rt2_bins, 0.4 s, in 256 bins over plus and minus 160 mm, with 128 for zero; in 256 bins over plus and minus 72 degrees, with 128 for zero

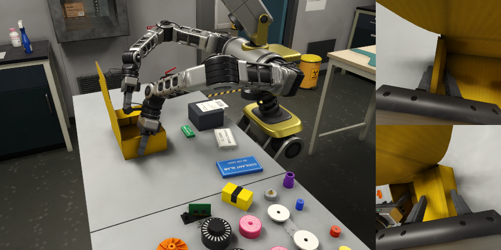R 543 -103 83, 28 48 -83, 6 -87 -48, 55. L 542 119 28, 41 23 -88, 0 -97 -26, 27. Base. Camera 659 969 623, -28 -81 -51, -94 34 -2

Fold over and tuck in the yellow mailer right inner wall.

0 127 129 118 103 120 126 146 128 128 128 128 128 128 194 128 128 128
